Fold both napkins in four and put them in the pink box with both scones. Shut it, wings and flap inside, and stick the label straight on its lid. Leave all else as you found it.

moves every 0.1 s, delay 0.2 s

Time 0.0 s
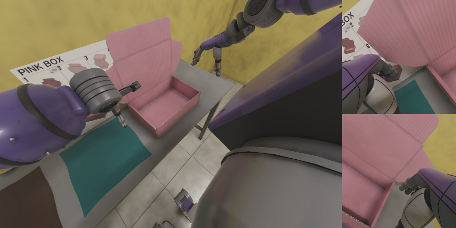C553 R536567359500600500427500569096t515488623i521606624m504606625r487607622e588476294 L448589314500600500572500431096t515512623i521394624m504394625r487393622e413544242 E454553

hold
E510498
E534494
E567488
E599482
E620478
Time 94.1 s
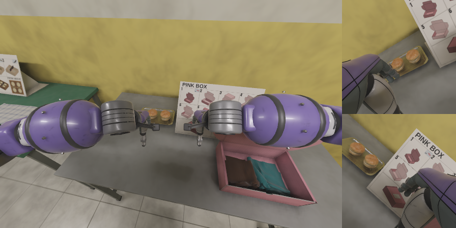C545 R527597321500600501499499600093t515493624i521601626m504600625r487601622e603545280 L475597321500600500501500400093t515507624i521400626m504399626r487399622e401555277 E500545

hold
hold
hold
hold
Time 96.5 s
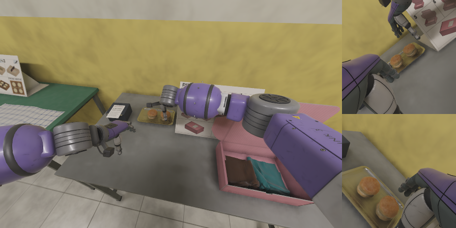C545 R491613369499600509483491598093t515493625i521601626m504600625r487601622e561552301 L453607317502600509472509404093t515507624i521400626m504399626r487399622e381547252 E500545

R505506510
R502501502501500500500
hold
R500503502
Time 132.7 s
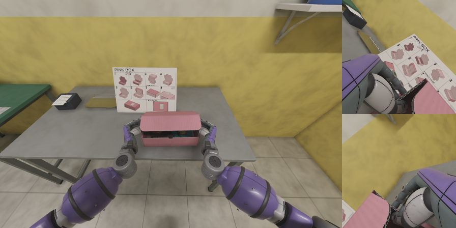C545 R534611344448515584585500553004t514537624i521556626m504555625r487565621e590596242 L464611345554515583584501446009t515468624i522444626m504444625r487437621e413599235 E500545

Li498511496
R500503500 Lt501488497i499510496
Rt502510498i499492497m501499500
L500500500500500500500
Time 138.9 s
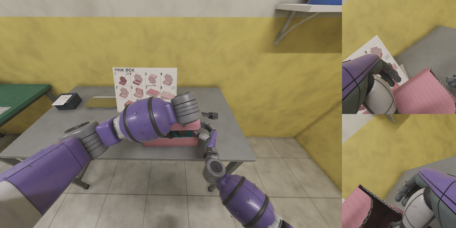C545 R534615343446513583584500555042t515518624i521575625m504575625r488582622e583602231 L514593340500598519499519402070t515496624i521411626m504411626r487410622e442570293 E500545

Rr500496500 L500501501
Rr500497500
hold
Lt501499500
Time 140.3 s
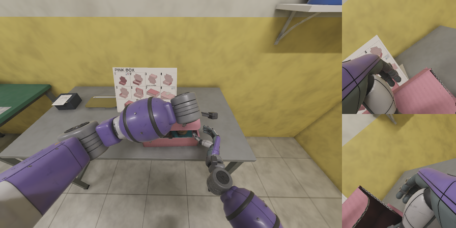C545 R537614333444516582582497557059t515510625i521584625m503584626r487585622e581602218 L514593340500598519499519402070t515496624i521411626m504411626r487410622e442571293 E500545

R531492496498489485500e534477493
R525492502498489486500e534476503
R518496508498488486500
R511498516498487487500
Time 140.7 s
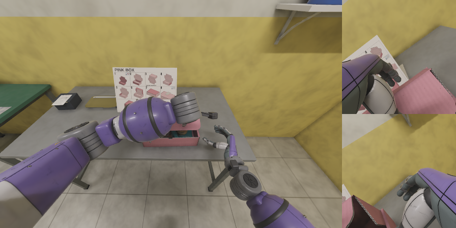C545 R549611329438529573571483568069t515505624i521589625m503589625r487590622e594594212 L514593340500598519499519402069t515496624i521411626m504411626r487410622e442570293 E500545

R506501520498486488500
R504502523497486487500
R504502523497486487500
R504501522497486487500
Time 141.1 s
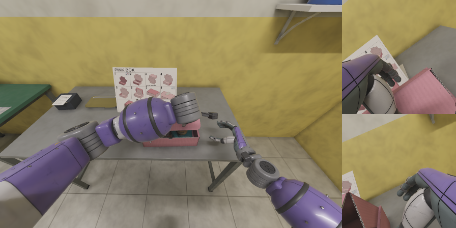C545 R554610334432544559553473581069t515504624i521589625m503589625r487590622e608583222 L514593340500598519499519402069t515496624i521411626m504411626r487410622e442570293 E500545

R504501522497486487500
R504502522497486487500 Lt500499501
R503502523497486487500
R503501523497486488500
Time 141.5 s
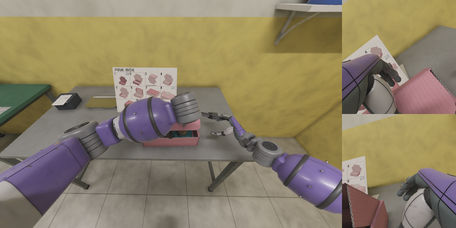C545 R555612343431559543529468590069t515504624i521589625m503589625r487590622e616571239 L514593340500598519499519402069t515496624i521411626m504411626r487410622e442570293 E500545

R502502523497487488500
R501503523498487487500
R498505523498486487500
R494509524497486487500
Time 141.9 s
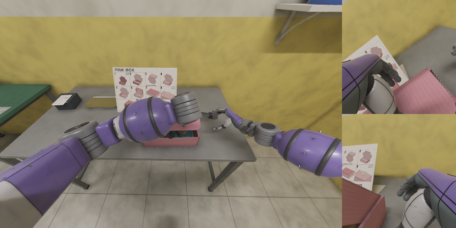C545 R556613352436572526504469595069t515504624i521589625m503589625r487590622e617558256 L514593340500598519499519402069t515495625i521411626m504411626r487410622e442570293 E500545

R491512525497486487500e477490539 Lt500500499
R489513526497486486500e472496539
R488515525497486487500e468500537
R487514526498486487500e462502536
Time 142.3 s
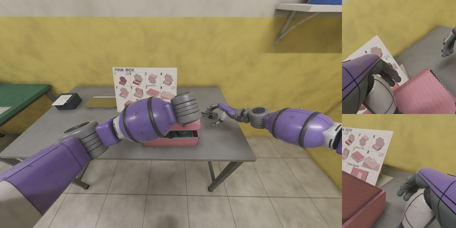C545 R554617362446584511479474594069t515504624i521589625m503589625r487590622e610551273 L514593340500598519499519402069t515495625i521411626m504411626r487410622e442570293 E500545

R486514526498486487500e457507534
R484514524498488488500
R481517519498490490500
R475513512499493492500
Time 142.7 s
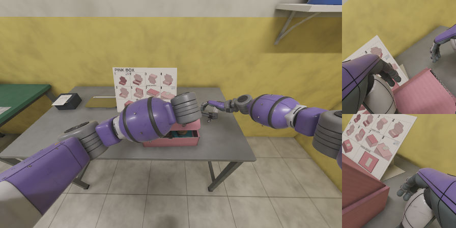C545 R550624372462593498455483588069t515504624i521589625m503589625r487590622e593553288 L514593340500598519499519402070t515496624i521411626m504411626r487410622e442570293 E500545

R473511503499496495500
R480506496
R489503492
R496502494500500500500
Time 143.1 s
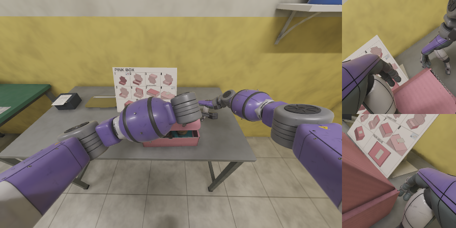C545 R540629377473596492444491582069t515504624i521589625m503589625r487590622e577556296 L514593340500598519499519402069t515496624i521411626m504411626r487410622e442570293 E500545

Lt499500501
hold
hold
L500501500
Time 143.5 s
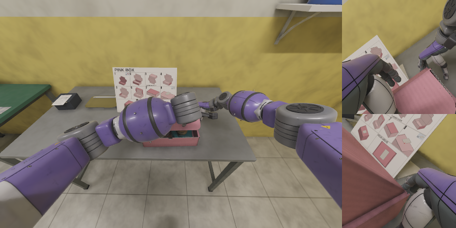C545 R537630375474596492444492582070t515504624i521589625m503589625r487590622e579555295 L514593340500598519499519402069t515496624i521411626m504411626r487410622e442570293 E500545

L500503501
L500508504
L500513507t500500499
L500515510
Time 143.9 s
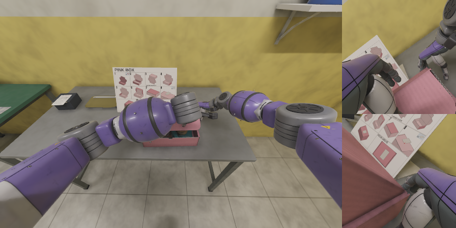C545 R537630375474596492444492582070t515504624i521589625m503589625r487590622e579555295 L514593340500598519499519402069t515496625i521411626m504411626r487410622e442571293 E500545

L500515511
L500514512
L500514512
L500514511t501496501
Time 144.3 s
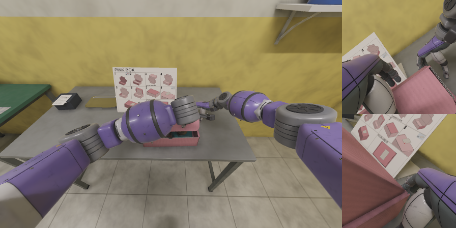C545 R537630375474596492444492582070t515504624i521589625m503589625r487590622e579555295 L514599344500598518499518402072t514499624i521411626m504411626r487410622e442572292 E500545

L500515508t501495501
L500516504t501494501
Ri500497501 L500518500t501491501e498504496
L500518499
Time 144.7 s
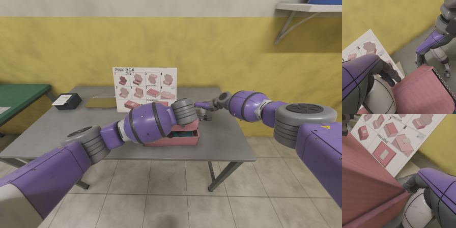C545 R537630375474596492444492582071t515504624i521591625m503589625r487590622e579555295 L514604348500598518499518402075t514501624i521411626m504411626r487410622e442574291 E500545

Ri501496501 L499517498t502493501i500499500
L499518497t501492501i500502500m500502500r500505500
Ri501495500 L499517496t501494501i500502500m500503500r500503500
L499513496498500500500t499498500i500501500m500501500r500499500
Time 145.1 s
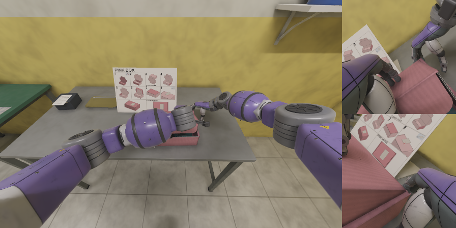C545 R537631375474596492444491582071t515504624i520591626m503589625r487590622e579555296 L514611347500598519499519402076t514501624i521410626m504409625r487410622e442576290 E500545

Ri501494500 L499509494496500500500t499500500i500498500m500499501r500496500
L499507493495500500500t499500500i500498500m500499501r500495500
Ri501494500 L499506493494500500500t499500500i500498500m500499500r500496500
Ri501495500 L499506492493500500500t500502500i500498500m500499500r500496500
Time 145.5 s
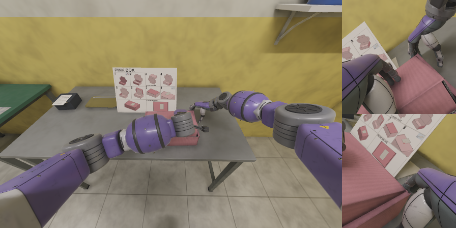C545 R537631375474596492444491582070t515504624i520591625m503589625r487590622e579555295 L514615345500598519499519402080t515504624i521409625m504407625r487411622e442578288 E500545

L499506491493500500500t500503500i500495500m500497500r500495500
L500509491494500500500i500494500m500497500r500494500
Ri500499500 L500511492495499500500t501500500m500498500
Ri500499500 L500512494i499497500m500501501
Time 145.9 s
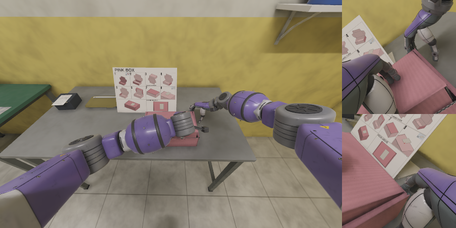C545 R537631375474596492444492582068t515504624i522586625m503589625r487590622e579555295 L514617342500599512498512401086t514505624i521405625m504402625r487406622e441579287 E500545

Ri500501500 L500512495498500500500i499499500
L500511496m500505501
L500510498i500502500m500507501
Ri499502500 Lm500508501
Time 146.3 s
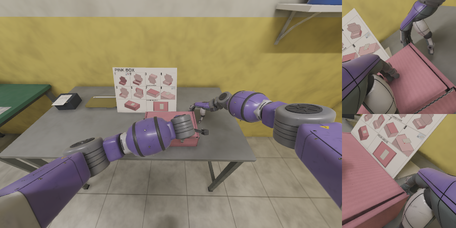C545 R537631375474596492444492582068t515504624i522586625m503589625r487590622e579555295 L514621339500600508499508400092t515505624i521399625m504396625r487402622e442581286 E500545

L500505498i500502500m500509501
Lt500500501m500509502
Ri500501500 Lm500510502
R501498502t500504500i500496500m501496500r500497500 L498499498t500493500i500505500m500508501r500503500e498496503
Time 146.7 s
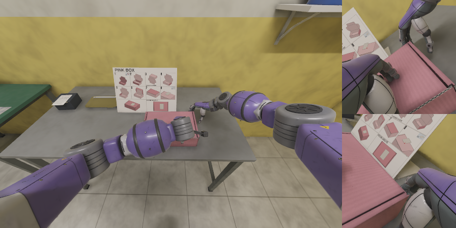C545 R537631375474596492444492582069t515504624i521588625m503589625r487590622e579555295 L514623339500600509499509400091t515505624i521401625m504397624r487402622e442581286 E500545

R506493507t500509500i500490500m501491500r500491500 L494483500t500488500i500510500m500512501r500509500e494491507
R509484511t500512500i500488500m500488500r500488500 L486470504499500500500i500513500m500512500r500511500e488487508
R509471508t500511500i500488500m500488500r500488500 L473470509501500500500t500489500i500513500m500512500r500511500e476487504
R508461501500499499500t500510500i500488500m500488500r500488500 L461481512503499500500t500488500i500512500m500512500r500511500e466490497
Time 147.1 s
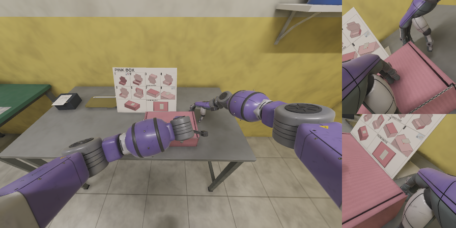C545 R538630376474596492444492582062t515508624i521585625m504585626r487586622e578555296 L513620339500600508499508400078t515499625i521407625m504405626r487405622e440580286 E500545

R509461493500497498500t500509500i500495500m500494500r500493500 L454491513504499500500t500489500i500507500m500512500r500512500e460492492
R511465487501493497500t500508500i500495500m500494500r500494500 L449494515505499500500t500492500i500505500m500507500r500505500e457491488
R514478481501488495500t500501499m500498499r500496500 L448495516504500500500t500498500i500504500m500505500r500505500
R516485477501485494500t500499500i500499500m500499500r500499500 L448495517504500500500t500502500i501500500m500501500
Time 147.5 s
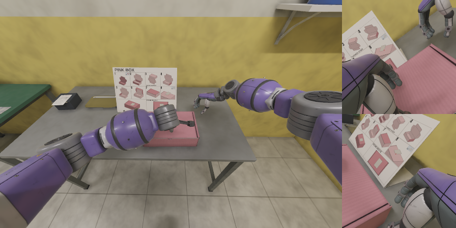C545 R542615377475597492442492581035t515521625i521570625m504571626r487572622e585545295 L498611344500599512500512401049t515485625i521422625m504420626r487420622e427575286 E500545

R516491474501483493500t500501500i500499500m500499500r500499500 L449497516504499500500t500497500i500503500m500502500
R517491473501483493500t500506499i500497499m500498499 L448496516505499500500t500498500i500501500m500502500e465487481
R517492473500483493500t500502500i500498500m500499500 L449496516505499500500t500496500i500503500e467485481
R517492473501483492500t500502500m500499500 L448497516505499500500t500499500i501500500e471486481
